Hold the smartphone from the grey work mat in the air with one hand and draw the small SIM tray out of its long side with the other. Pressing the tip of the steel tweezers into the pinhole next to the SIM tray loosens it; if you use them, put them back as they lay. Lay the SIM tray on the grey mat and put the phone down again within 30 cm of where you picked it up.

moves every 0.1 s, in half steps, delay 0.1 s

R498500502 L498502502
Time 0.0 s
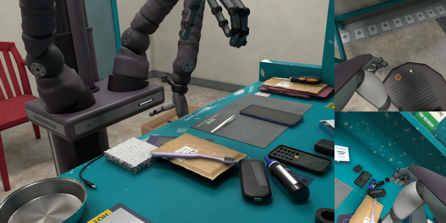C522 R514525409500600500573500432114t515476637i521609641m504609641r487610636l472611618e413469474 L481626532433573511446441560114t515524637i521391641m504390641r487390636l472389618e516483560

hold
R498500502 L500502502i501500500r500512501l500503502
Li502500500m501500500r501549491l498528508
Li502500500m502500500r502570464l501567494
Lr503556439l505573459
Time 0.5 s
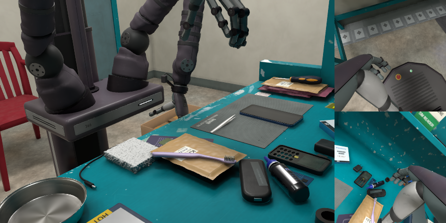C522 R514525409500600500573500432114t515476637i521609641m504609641r487610636l472611618e413469473 L481626531433573511446441559114t515525637i523391641m505390641r488428631l470411625e515483559

R500498504 Li501500500r502525454l506540441
Ll504509459
L498500502r501501492l502498483
Lr500499493l501499494
hold
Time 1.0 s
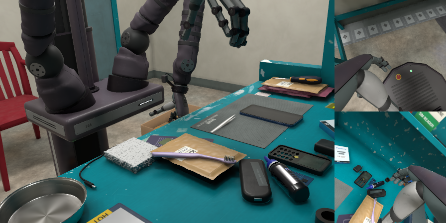C522 R514525409500600500573500432114t515476637i521609641m504609641r487610636l472611618e413469474 L481626532433573511446441559114t515525637i524391641m506390641r491469573l478469565e516483559

Ri501500500r500488501l500497502
Ri502500500m501500500r501451491l498472508
Ri502500500m502500500r502430464l501433494
Rm502500500r503444438l505427459
Rr502475454l506460441
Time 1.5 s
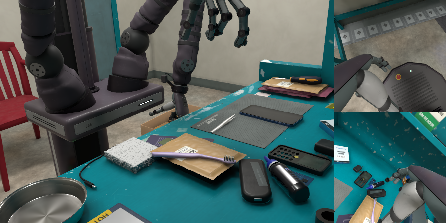C522 R514525409500600500573500432114t515475637i523609641m505609641r489544610l472554619e413469473 L481626532433573511446441559114t515525637i524391641m506390641r491468570l478468563e515483559

Rl504491459
Rr501500492l502502483
Rt500501500i500499500m500499500r500501493l501501494 Lt500499501i500501500m500501500
R499504506496496500500t500511502i500488500m500488500 L512492497496508498500t500489502i500512500m500512500
R501510512492492499500t500514502r500500499 L531478489491520495500
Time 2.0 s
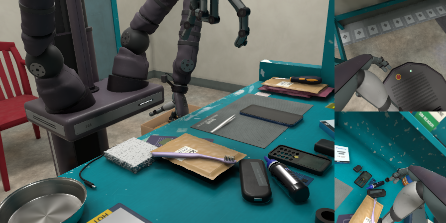C522 R514525409500600500573500432114t515476637i523608641m506608641r491532571l478532563e413469473 L481626532433573511446441559114t515523638i524392641m506392641r491468570l478468563e515483559

R502518520488486499500t500515502i501489500m500488500 L555454485485530491500t500492501i500510500m500510500
R504524528488484499500i501489500m500488500 L569428486483534489500i500499500m501500500
R505530532488484499500i500488500m500488500 L568406498483536489500t500490502i500503500m500503500r500500499l500500499
R507532534488484499500t500500497i500488500m500488500 L559388511483538489500t500498500i500501500m500501500r501500500
R507532534486484499500t500504498i500488500m500488500 L546380520483538489500t500493501i500505500m500505500r500500499l500500498
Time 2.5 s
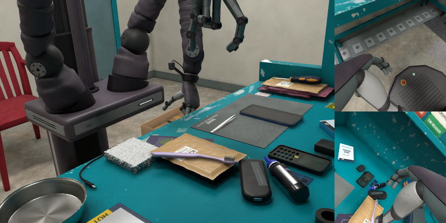C522 R515529413501600493579495439077t515494641i524586641m506586641r491532570l478532563e410468475 L493614529441579517457451576089t515508641i524404641m506404641r491468569l478468562e504474565

R507532532486484499500t500510500i500488500m500488500 L537374527483538489500t500487501i499508500m500508499r500500496l500500497
R507532534486484499500t500511500i500488500m500488500 L532374521485538489500t500503499i500499500m500499500r500500501l500500501
R505532532486484499500t500510500i500487500m500488500 L533372513485538489500i500496500m500497501
R505532532486484497500t500509500i500488500m500488500 L539376492485538489500m500496501
R505532530486484497500t500509500i500494500m500495500 L548384472485536489500i500499500m500499500
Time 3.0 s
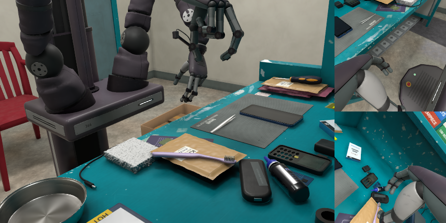C522 R517536418502598483586489450044t515507640i524566641m506566641r491532570l478532563e408466477 L502588533453586522476464590089t515509640i524405641m506405641r491468570l478468562e485467593

R507532532486484499500t500509500i500496500m500496500 L555400447483538489500
R507534532486484499500t500509500 L560416426483538491500t500501500
R505534532488484499500m500499500 L565434414483538491500
R505534532488484499500t500507498i499496498m500495498r500500499l500500499 L568448406483536491500
R505532532488482499500t499505500i500500499m500499500r500501500 L573460401483536489500
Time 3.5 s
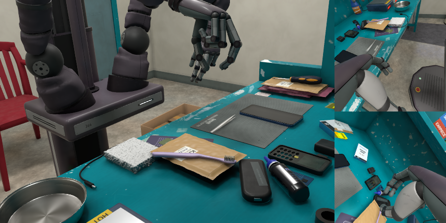C522 R519542424506596473591484461025t516520640i524559641m506560641r491532570l478532563e407465480 L515569520466591522500476597091t515511639i524405641m506405641r491468570l478468563e484467595

R505534532486482499500t500508499i499497499m500496499r500501499l500500499 L575470399483536489500
R505534532486484499500t500499501i500502501m500502501r500500501l500500501 L577480399483536489500
R505534532486484499500t500499500l500500501 L579490401483536489500
R505534532488484499500 L582498402481538490500
R503536532488482499500 L584504404481538490500
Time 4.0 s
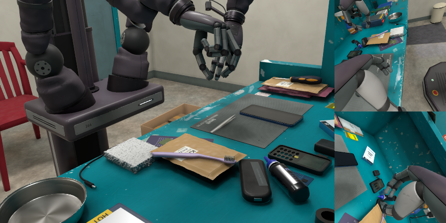C522 R520549430510593465595480474020t515524640i523559640m506559641r491532571l478532563e407465482 L532564499478596519524487596091t515511639i524405641m506405641r491468570l478468563e493468572

R503534532488482499500 L584512404481536490500
R505532532488482499500 L582520406483536489500
R507532532488484499500 L580534410483536489500e567574398
R507532532486484499500 L579546415483536489500e568584402
R505530530486484499500 L572556425481536488500e565588414
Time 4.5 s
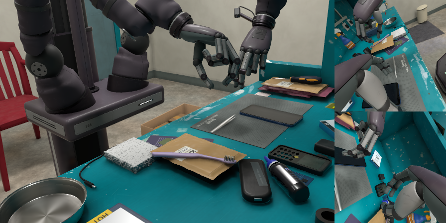C522 R522556435515590458597478488020t515524639i523559641m506560641r491532571l478532563e406467476 L550568478489599511549495587091t515511639i524405641m506405641r491468570l478468563e506478551

R504528528486482499500 L561562436481536488500
R502522524488484499500 L546558454483534489500
R502516520490486499500 L533548467485530491500
R501510514494490499500 L520532482489520493500
L511516493
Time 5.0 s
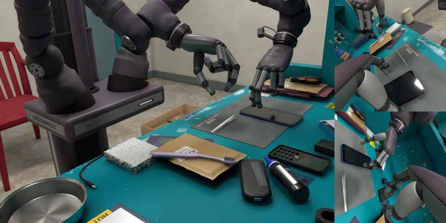C522 R523561439520585452597477500020t515524639i523559641m506560641r491532571l478532563e407468472 L561580465498600501569501573091t515511639i524405641m506405641r491468570l478468563e517494538

L502506500498504498500
L500500502
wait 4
L498500504
hold
R498498504
hold
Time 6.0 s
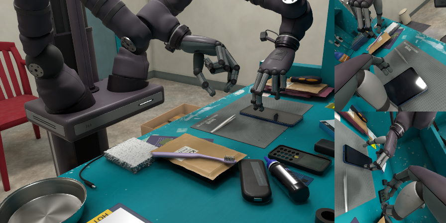C522 R523562440521585452597477502020t515524639i523559641m506560641r491532571l478532563e407469471 L562581465499600500571501571091t515511639i524405641m506405641r491468570l478468563e518496537

hold
hold
L498516496t500498501
L497534492498500498500t500492501i500503500m500503499r500500499l500500499
L497540492t500498500m500502500r499500500l500501500
L498534498t500494501i500503500m500504500r500500498l500500499
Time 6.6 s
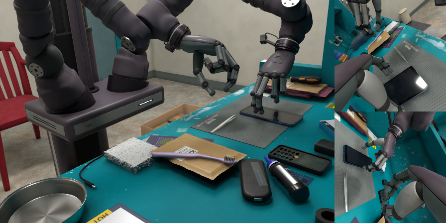C522 R523562440521585452597477502020t515524639i523559641m506560641r491532571l478532563e407469471 L562584464499600499571501571085t515506640i523406641m506407640r491468570l478468562e519497536

L498522500t500502499i500500499m500501500r500500501l500500501
L498516502t500493501i500504500m500504500r500500499l500499499
Lt500503499i500501500m500501500r500500501l500500501
Lm500499500
hold
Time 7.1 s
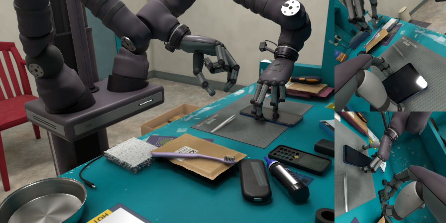C522 R523562440521585452597477502020t515524639i523559641m506560641r491532571l478532563e407469471 L562589463500600499571501571080t515505640i523410641m506410640r491468570l478468562e520499536

Li500499500m500499500
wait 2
Lt500495500i500505500m500505500
hold
Lt500495500i500505500m500505500
Li500501500m500501500l500500499
Lt500494501i500503500m500503500r500500498l500500498
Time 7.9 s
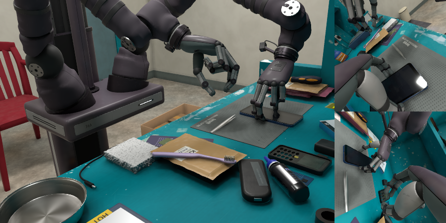C522 R523562440521585452597477502020t515524639i523559641m506560641r491532571l478532563e407469471 L562589463500600499571501571074t515503640i523414641m506414640r491468570l478468563e520499536

Lt500492501i500504500m500504500r500500496l500500497
L498502502l500500497
L498504502t500492500i500504500m500504499r500500496l500499497
Lr500499496l500499497
L498504502l500499497
Lr500499497l500499497
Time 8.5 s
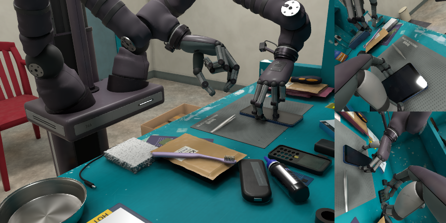C522 R523561440521585452597477502020t515524639i523559641m506560641r491532571l478532563e407469471 L562589463500600499571501571072t515502640i524415641m506415640r491467564l478467558e520499536

Lr500499497l500499497
hold
Lr500499497l500499498
hold
hold
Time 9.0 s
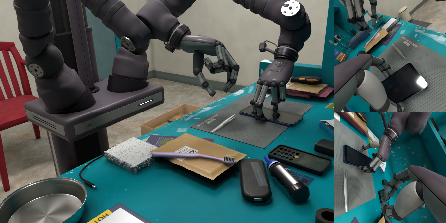C522 R523562440521585452597477502020t515524639i523559641m506560641r491532571l478532563e407469471 L562589463500600499571501571072t515502640i524415641m506415640r491466559l478466554e520499536

L498500502r500498499l499499499
hold
hold
L498502502
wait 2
R504502504494494501500 L495502510
R510506505490488499500e514514473 L490502521
R517510507486484499500e517520462 L479500534500502502500
R521514508484482499500e520526454 L470500545
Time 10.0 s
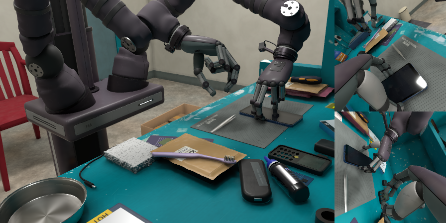C522 R523562440523584450597477505020t515524639i523559641m506560641r491532571l478532563e407469470 L561589464500600499571501571072t514501640i524415641m506415640r491463557l477465552e520498536

R525514510484482499500e519530448 L461500556t503492501
R525516510484480499500e519538438 L453500562
R525516508486480499500e516544430 L448500567500502500500
R525516508486480497500e514550427 L444500567
R525516508484480497500e513554425 L444500567
